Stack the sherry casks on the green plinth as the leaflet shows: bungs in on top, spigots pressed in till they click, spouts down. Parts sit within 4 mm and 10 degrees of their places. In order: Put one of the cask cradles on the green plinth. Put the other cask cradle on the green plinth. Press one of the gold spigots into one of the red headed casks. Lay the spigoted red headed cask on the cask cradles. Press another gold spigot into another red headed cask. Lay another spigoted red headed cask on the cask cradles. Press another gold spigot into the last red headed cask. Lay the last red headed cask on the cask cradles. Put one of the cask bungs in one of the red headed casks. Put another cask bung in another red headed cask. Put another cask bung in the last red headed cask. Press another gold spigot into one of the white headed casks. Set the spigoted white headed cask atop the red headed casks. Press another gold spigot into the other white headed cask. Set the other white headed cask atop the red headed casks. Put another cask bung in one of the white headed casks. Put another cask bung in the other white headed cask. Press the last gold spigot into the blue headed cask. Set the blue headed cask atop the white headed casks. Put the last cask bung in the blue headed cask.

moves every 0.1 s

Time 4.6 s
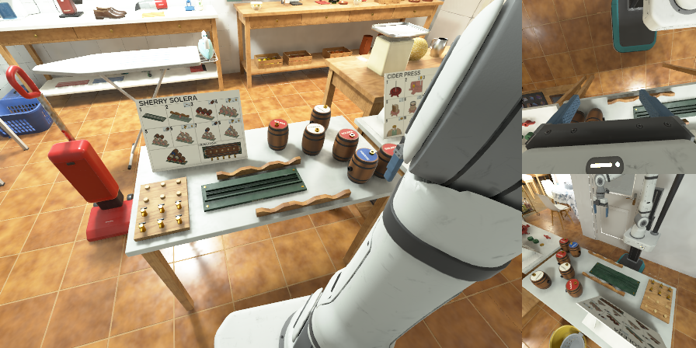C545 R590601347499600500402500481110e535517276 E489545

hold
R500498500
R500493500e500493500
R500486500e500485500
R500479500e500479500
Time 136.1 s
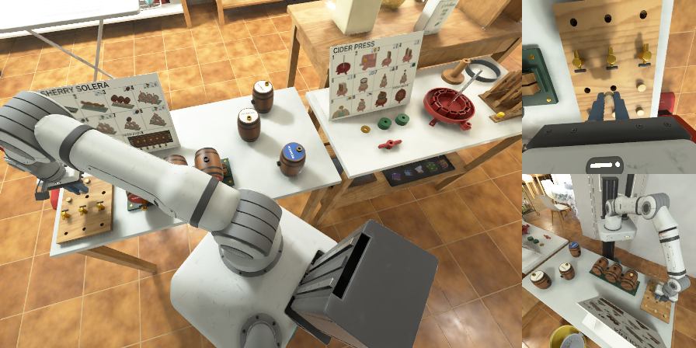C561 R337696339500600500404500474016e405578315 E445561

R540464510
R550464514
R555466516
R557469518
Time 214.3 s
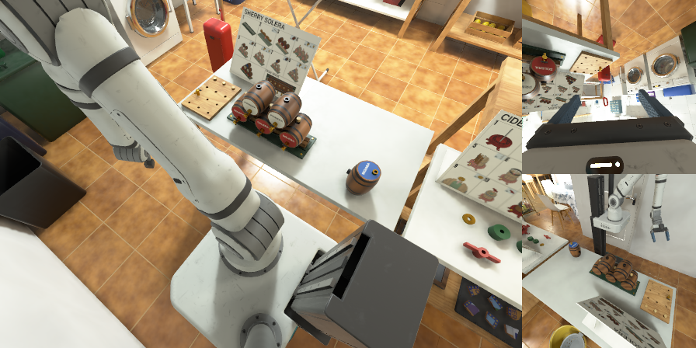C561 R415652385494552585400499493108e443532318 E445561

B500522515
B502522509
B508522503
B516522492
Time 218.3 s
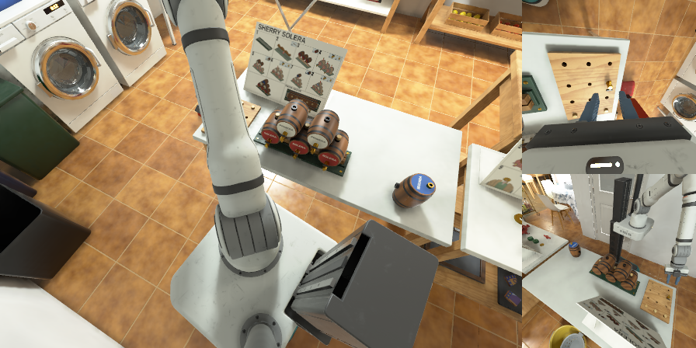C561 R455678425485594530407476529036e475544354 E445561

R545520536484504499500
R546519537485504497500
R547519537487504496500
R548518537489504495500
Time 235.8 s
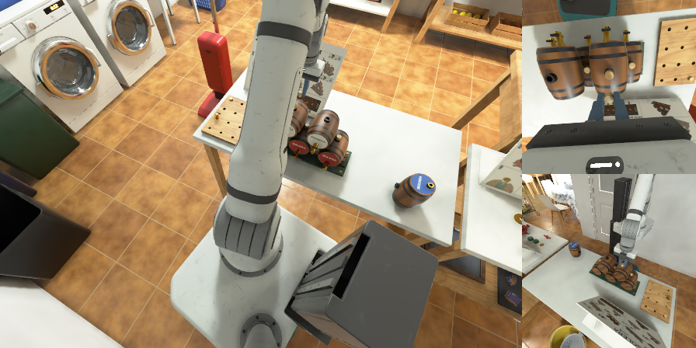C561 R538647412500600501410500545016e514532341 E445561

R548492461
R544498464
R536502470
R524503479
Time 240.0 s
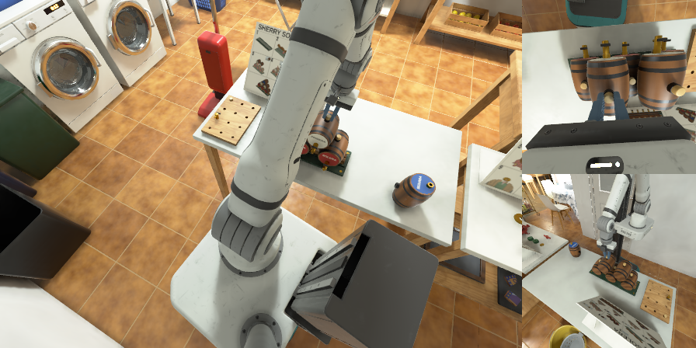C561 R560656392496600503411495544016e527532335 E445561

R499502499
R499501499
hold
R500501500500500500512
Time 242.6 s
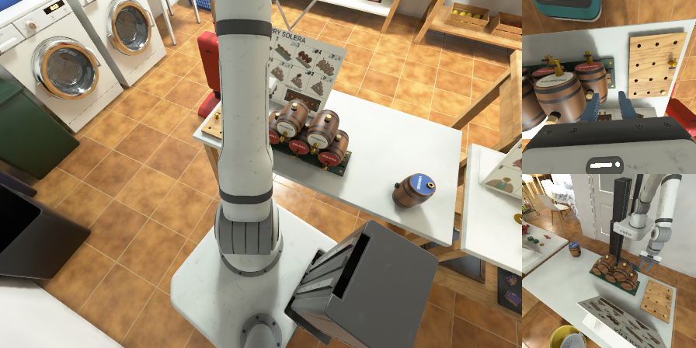C561 R498660412506599515411499545034e494531343 E445561

R452532531503500498500
R453532531503500498500
R452532531
R452531530
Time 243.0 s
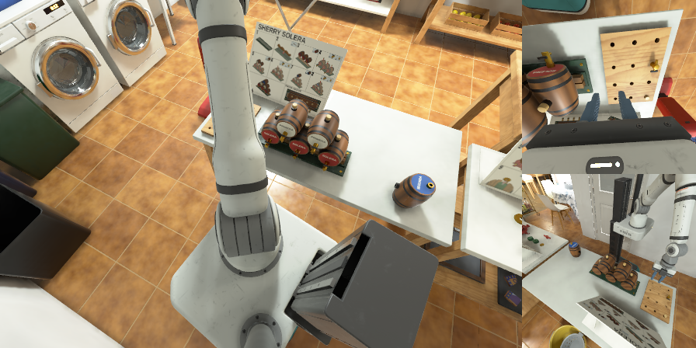C561 R478673424509598518411500545034e482543355 E445561

R451531530
R452529529
R455525525501500500500
R462520520
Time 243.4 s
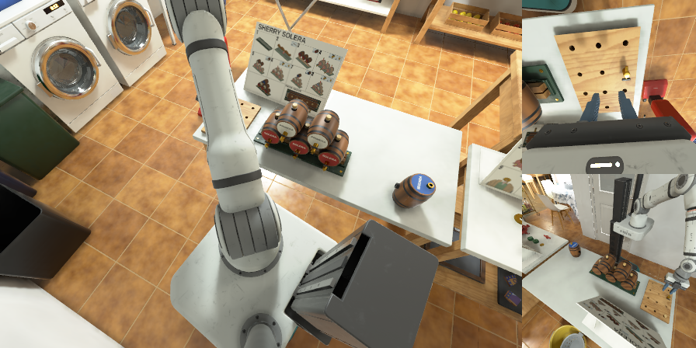C561 R459685436510598518411501545034e470558365 E445561

R474513513
R484507508
hold
R498500501
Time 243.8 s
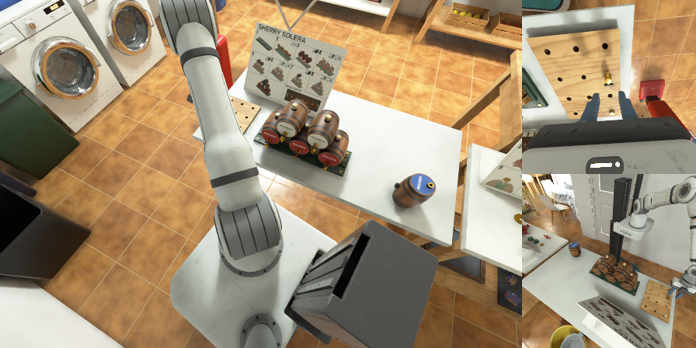C561 R451689440510598518411500545034e466564367 E445561

hold
hold
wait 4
R500504499
R500508499
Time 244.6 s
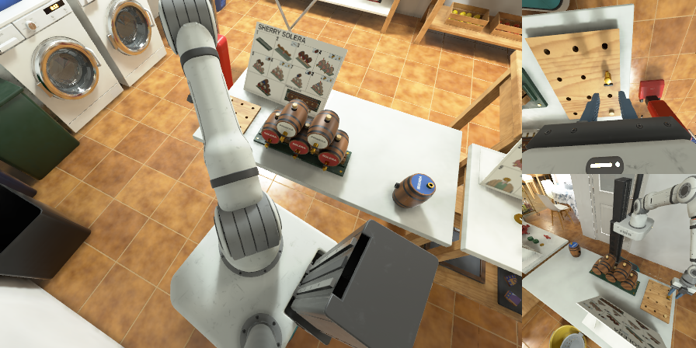C561 R451689440509598519411500545034e466564367 E445561

R499515498
R499519498
R499521498
R499518498
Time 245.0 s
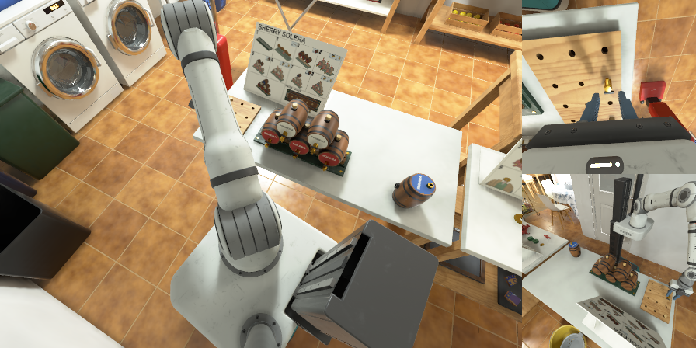C561 R451695439509598519411500545034e465569369 E445561

R500513499
R500507499
hold
hold
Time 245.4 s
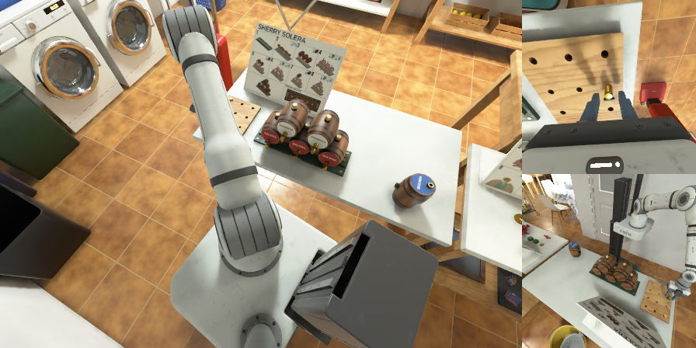C561 R450700438509598519411500545034e464571370 E445561

R500499500500500501466
hold
hold
hold
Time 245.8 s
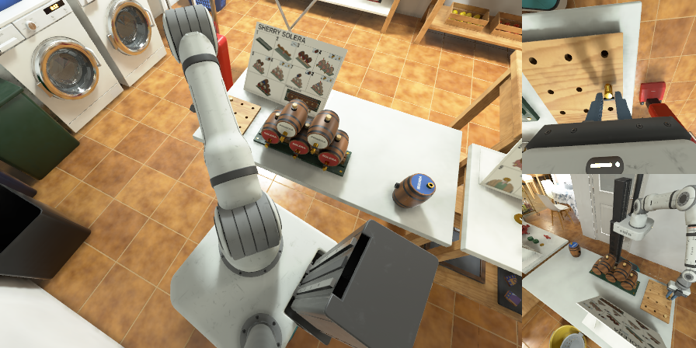C561 R450700439509598519411499545022e464571370 E445561

hold
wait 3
R500499500
R500497500
R500492500
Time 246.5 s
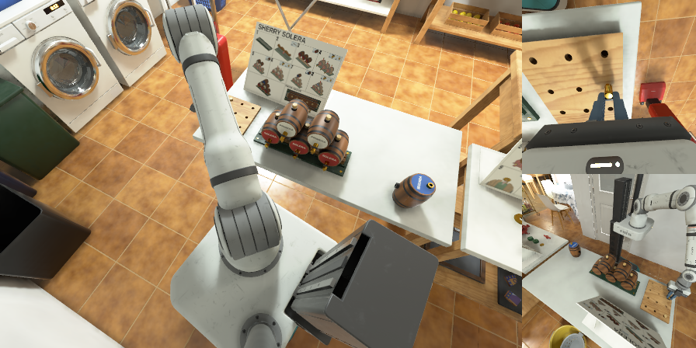C561 R450700439509598519411499545014e465571370 E445561

R501486500
R504477498
R509469496
R517460492
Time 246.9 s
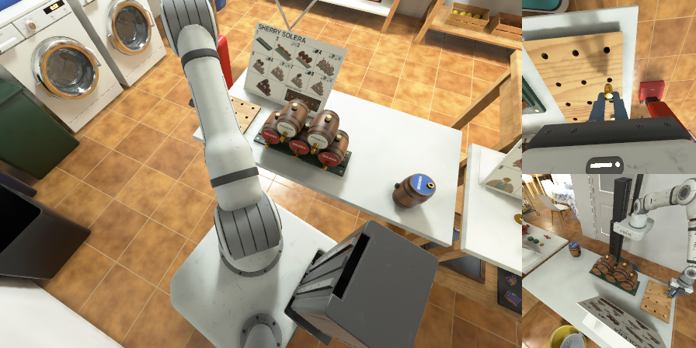C561 R451693438509598519411499545014e466564367 E445561

R526456487
R534455482499500499500
R540457479
R544460477
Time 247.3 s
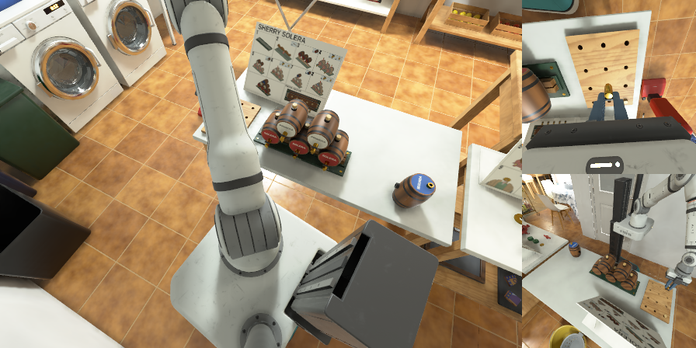C561 R462676433509598518410500544014e475548358 E445561

R547463476
R548466474
R550469474500498500500
R551472473500496500500
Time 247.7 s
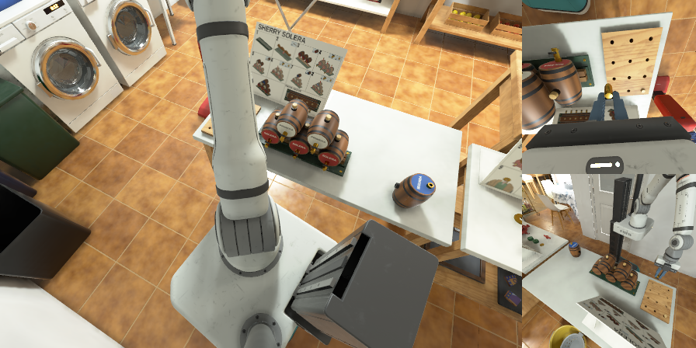C561 R484659421509598519410500544014e486534346 E445561

R552475472499493500500
R552479472499491500500
R553481472499488499500
R554484471500486499500
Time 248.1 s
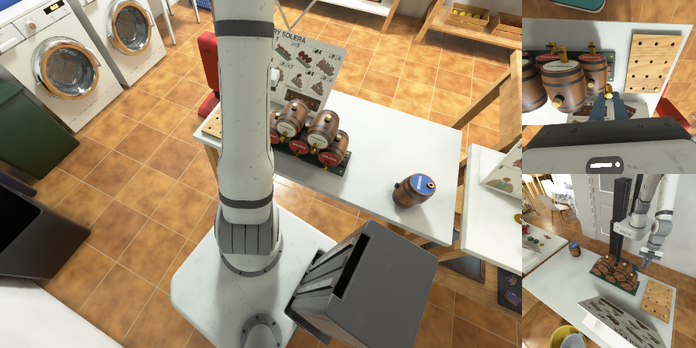C561 R505650410506598519405499532014e497525334 E445561

R554486471500485500500
R554489471499484500500
R554490472499483499500
R554493471499482499500
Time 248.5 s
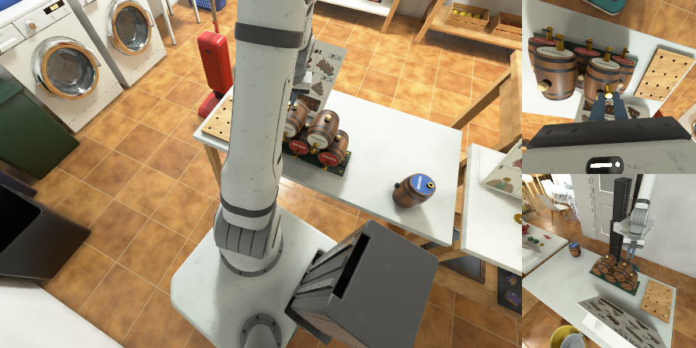C561 R525646400502598520401499513014e507521324 E445561

R554494471500482499500
R555497470500481500500
R555498470500481500500
R555500471500480499500
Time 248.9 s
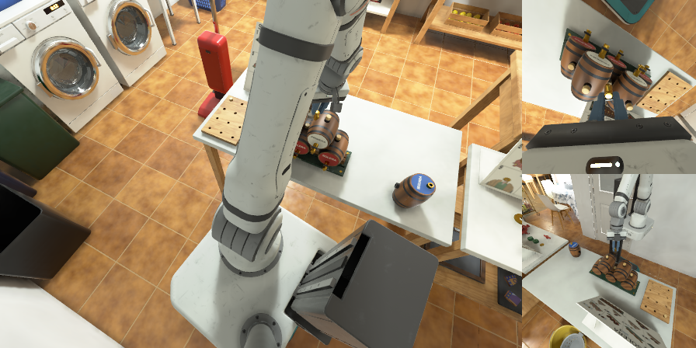C561 R550643386496598520401499485014e516520318 E445561

R555501471500480499500
R555503471499480499500
R556505471499480500500
R556507470500481500500
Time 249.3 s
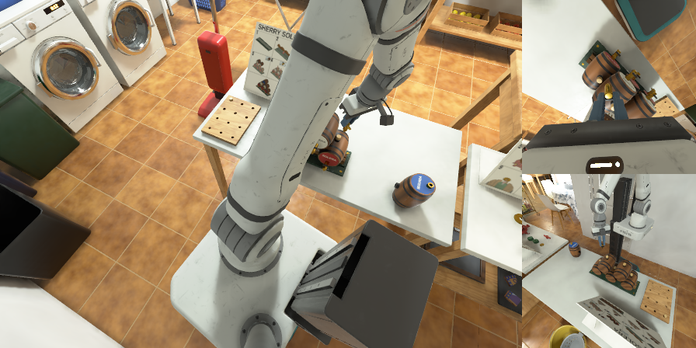C561 R572644374491598519409499458014e528523316 E445561

R555508470500481500500
R555508470500481499500
R555510471500482499500
R555512471500483499500
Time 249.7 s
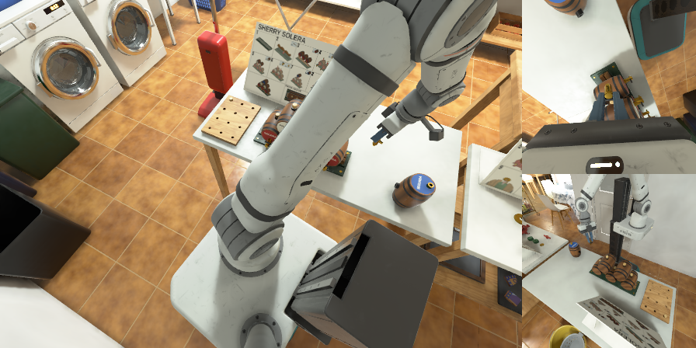C561 R595648362486598516423500436014e543530314 E445561

R555513471500483500500
R555514471499484500500
R555515471499485499500
R554517472500486499500
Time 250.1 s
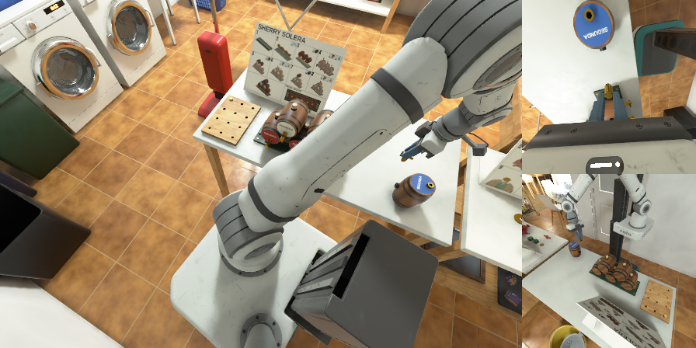C561 R617654350483598512440499420014e558540312 E445561

R553518472500488499500
R547517475500490500500
R539514479500492500500
R526510486500495499500
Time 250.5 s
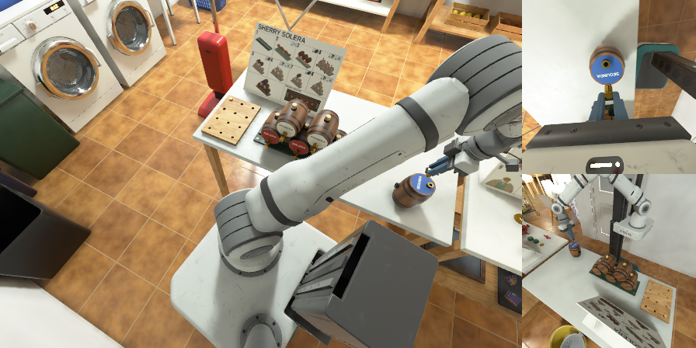C561 R636661339481598510453500412014e572554309 E445561

R515506492500497499500
R506502497
hold
R500500500
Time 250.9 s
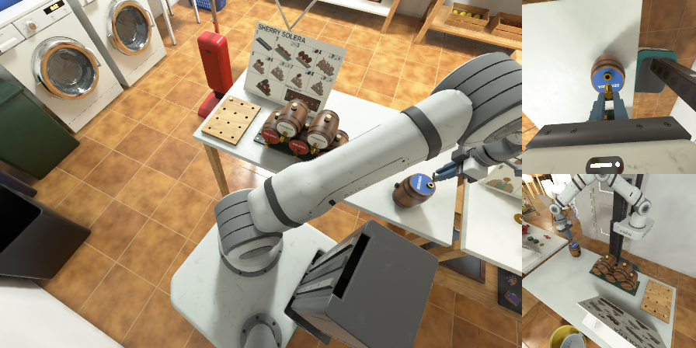C561 R641662337481598509455500411014e575557308 E445561

hold
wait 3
R500502500
R501504500500499500500
R503508500
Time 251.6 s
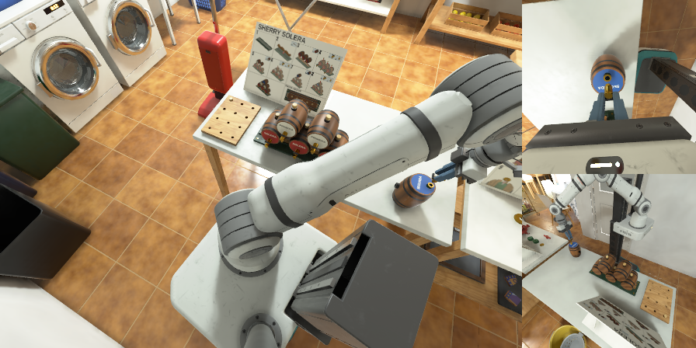C561 R641664337481598509456500410014e575558308 E445561

R503511499500498500500
R502513499
R502513500
R502511500
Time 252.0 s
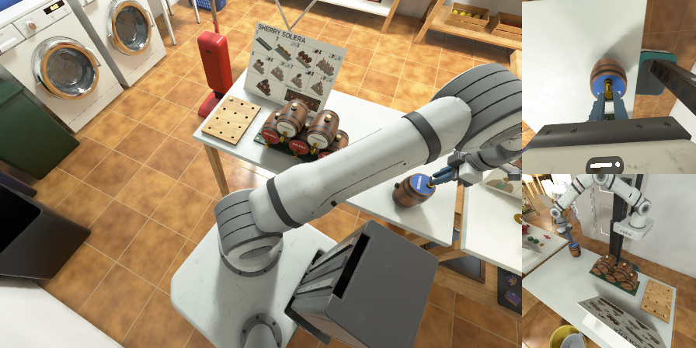C561 R642669337481598509457500410014e577561309 E445561

R501508500
R500505500
hold
R499503500
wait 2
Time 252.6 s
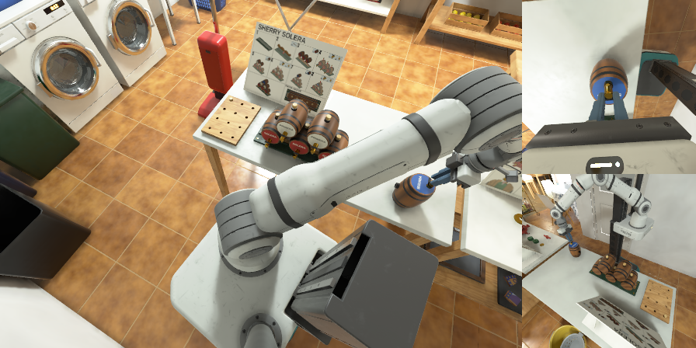C561 R642670337481598509457500410014e578562309 E445561

hold
R499505501
R499508501
R499511501
R499515501
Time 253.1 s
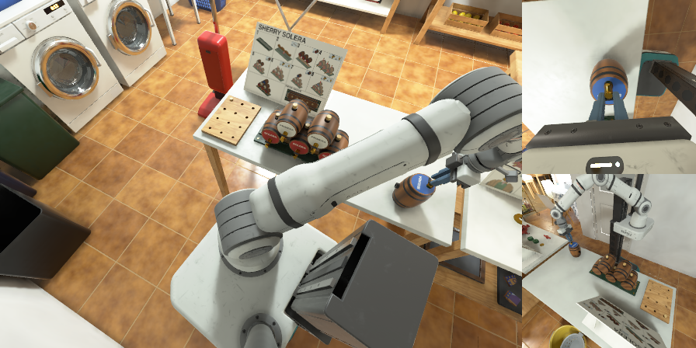C561 R643671337481598509457500410014e578563309 E445561

R499517501
R499518501
R498517501
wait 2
R499515501
R499513501
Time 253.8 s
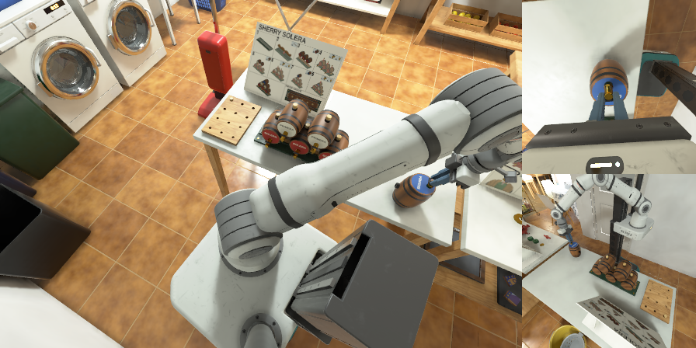C561 R643671337482598509457501410014e579563309 E445561

R499508501
R499504501
R499500501
R499496500
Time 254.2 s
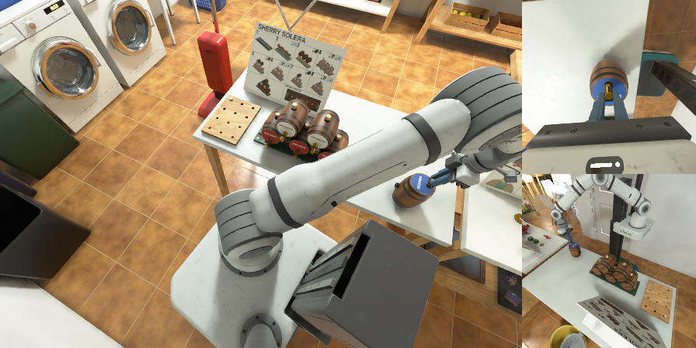C561 R642671337481598509457500410014e578563309 E445561

R499495500
R500494500
hold
hold
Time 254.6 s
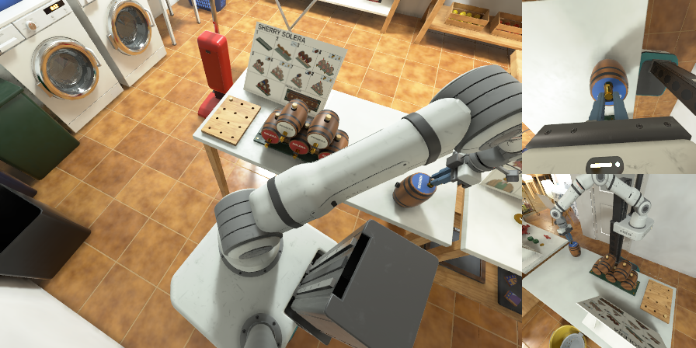C561 R642670337481598509457500410014e577562309 E445561

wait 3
R499499500
R499500500
R500501500
R500502500
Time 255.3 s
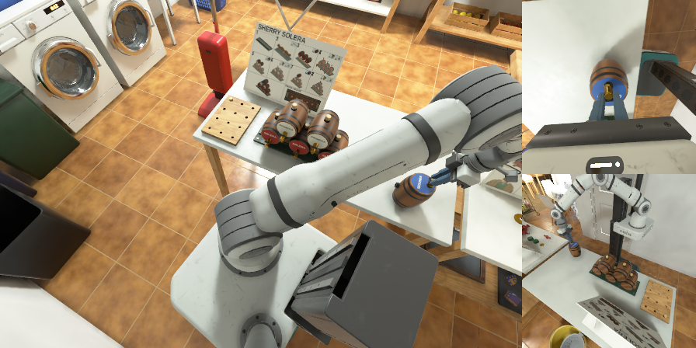C561 R642670337481598509457500410014e578562309 E445561

R500502500
hold
R499500500
R499500500500500500510
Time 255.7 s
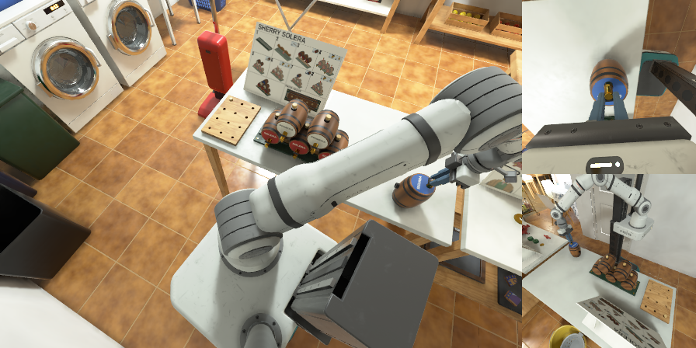C561 R642671337481598509457500410014e578563309 E445561

hold
hold
hold
hold
hold
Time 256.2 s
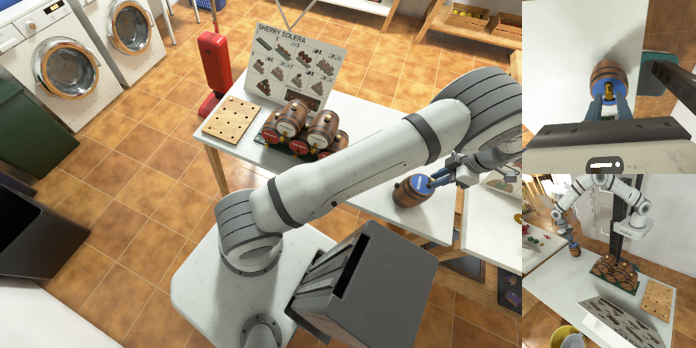C561 R642671337481598509457500410024e578563309 E445561

R499499501499500498540
R498499501498500496540
R495500502495500491540
R492502502492501486540
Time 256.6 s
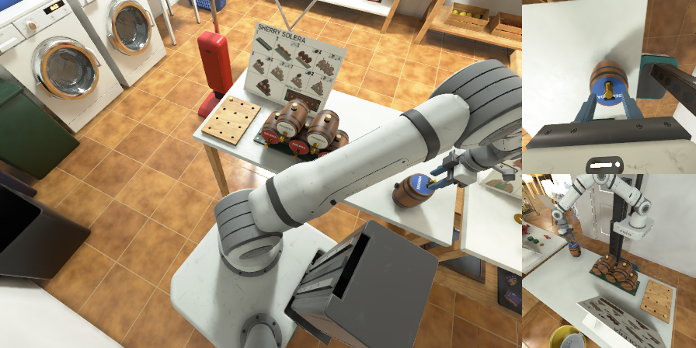C561 R641671337487599506457500410051e575560310 E445561

R489503504489501481540
R487503505488501478540
R487503506489500478539
R488502507491499480500
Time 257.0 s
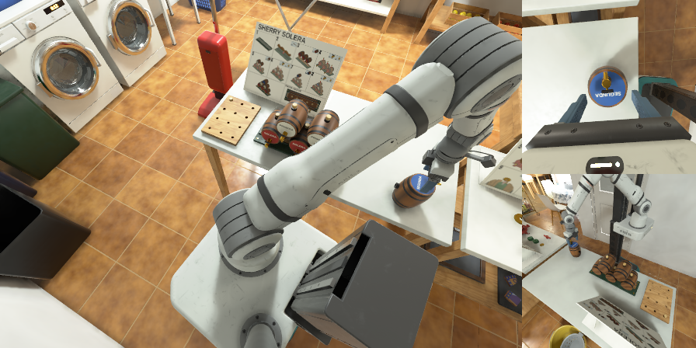C561 R636673338515598490455498411087e566550316 E445561

R490502507492499482500
R491502506493500484500
R491502505493500485500
R491501504493501486500
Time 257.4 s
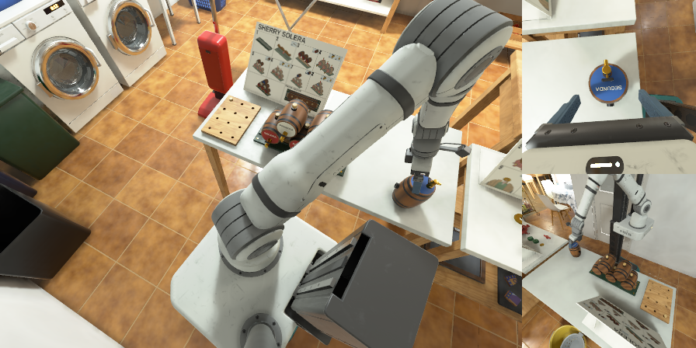C561 R632673341537591481456499410108e560547323 E445561

R490502504492501485500
R490502505491501483500
R490501506492500482500
R492499507493500483500
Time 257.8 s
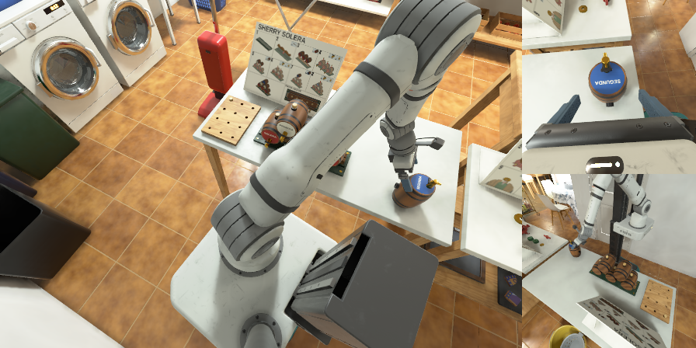C561 R628674343556577470455498411108e556549331 E445561

R494499506495500487500
R496499505497499491500
hold
R499500500500500498500
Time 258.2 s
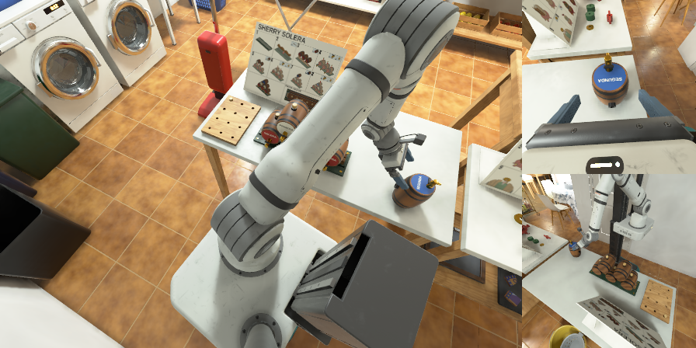C561 R626674345566567467456500410108e554551336 E445561

hold
hold
hold
R501502499
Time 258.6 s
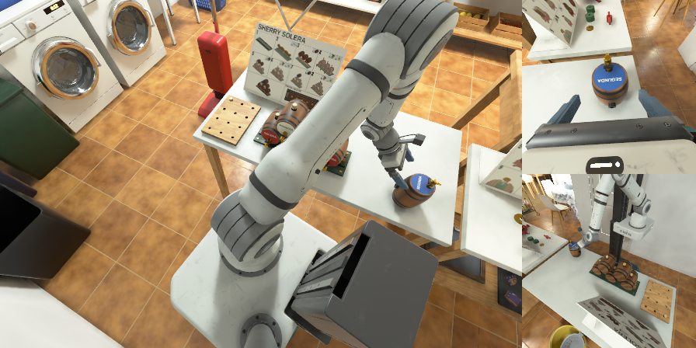C561 R626674345567567467455501411108e554551336 E445561

R503506498
R507512496
R510517494
R513520492499500500500
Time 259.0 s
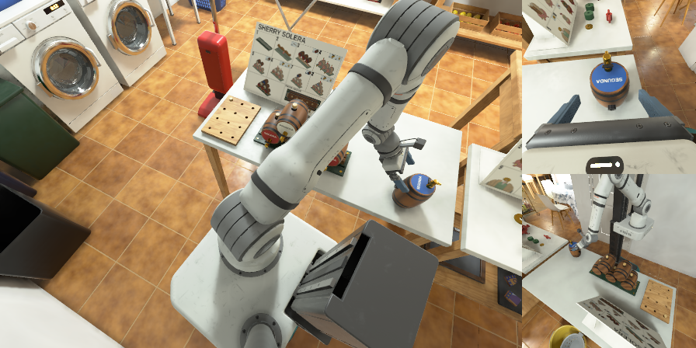C561 R629678343566567467455501411108e558555336 E445561

R516522491
R518521490
R518520491
R515516492
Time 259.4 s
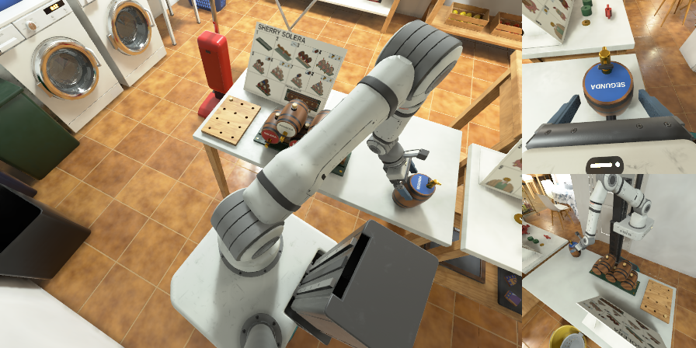C561 R635687339566567466455500411108e564563336 E445561

R512513494
R508508495
R506505497
hold
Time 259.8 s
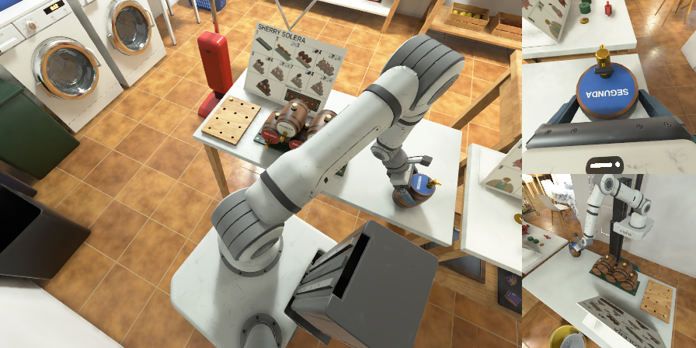C561 R639691337566567466455500411108e568567335 E445561

hold
hold
R499500500500500500460
R500500500500500500460
R500500500500500500460
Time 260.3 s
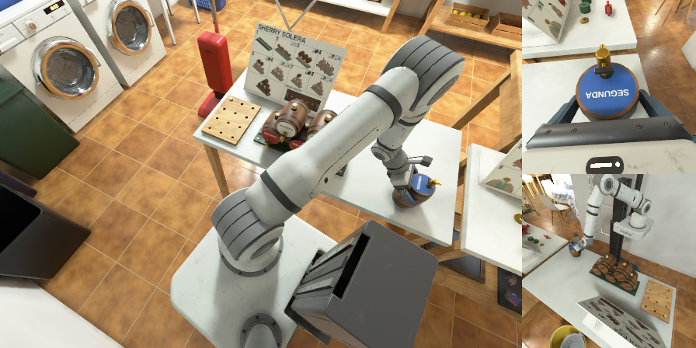C561 R639691337567567466455500411103e568567335 E445561

R500500500500500500460
R499500500500500500490
R499500500500500500490
R499500500500500500490
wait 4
R500498500
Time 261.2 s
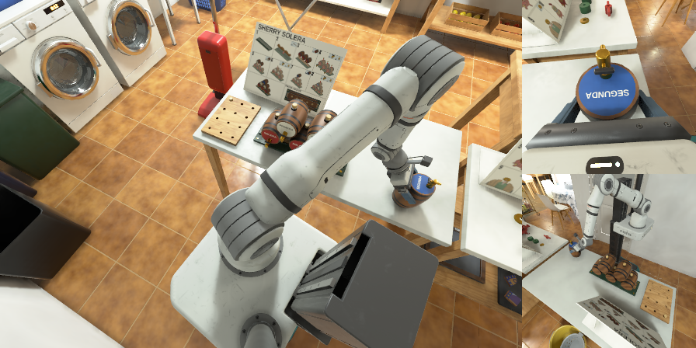C561 R639691337567567467455500411098e568567335 E445561

R499494500501500500500
R497485500503502500500
R494475500507504500500
R489467501514509500500
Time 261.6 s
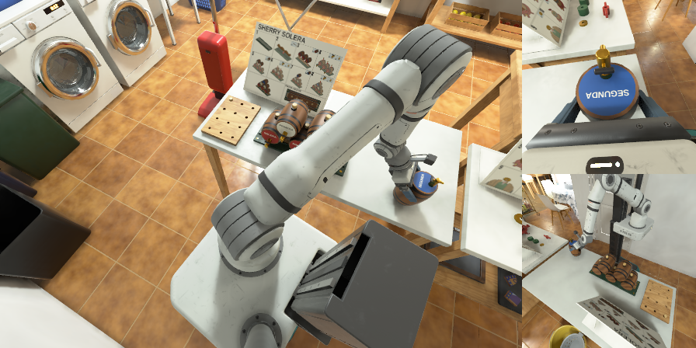C561 R638685337565570469452506412098e566562333 E445561

R482463501521513501500
R476462502528518501500
R472463504532521502500
R472465506533523503500
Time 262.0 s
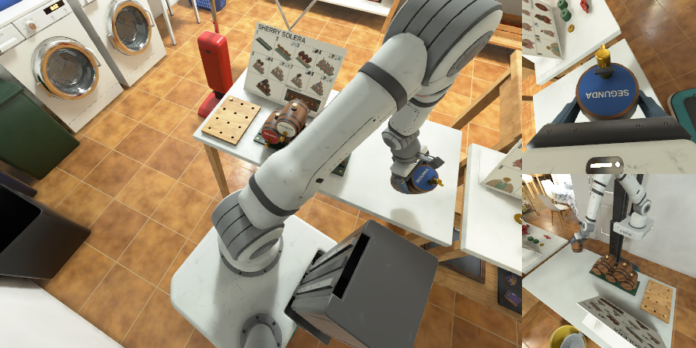C561 R629672338558579481434532432098e556544324 E445561

R472465508533523503500
R473465508533524504500
R473464508533524505500
R474464508533524506500
